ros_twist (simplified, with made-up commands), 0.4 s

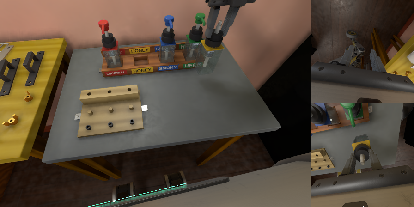R 452 -256 997, 0 -1 -100, -1 -100 1, 35. L 91 526 935, 0 -17 -98, 100 0 0, 45. Base. Head -11 56. Camera 110 -14 1212, 55 -11 -83, -20 -98 0

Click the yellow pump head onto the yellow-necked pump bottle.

right_twist: {linear: {x: 0.045, y: 0.233, z: 0.023}, angular: {x: 0.02, y: 0.00, z: -0.06}}
right_gripper: {position: 0.029}
left_twist: {linear: {x: 0.000, y: 0.000, z: 0.000}, angular: {x: 0.00, y: 0.00, z: 0.00}}
left_gripper: {position: 0.045}
cmd_vel: {linear: {x: 0.000, y: 0.000}, angular: {z: 0.000}}
head: {pan: 0.00, tilt: 0.00}
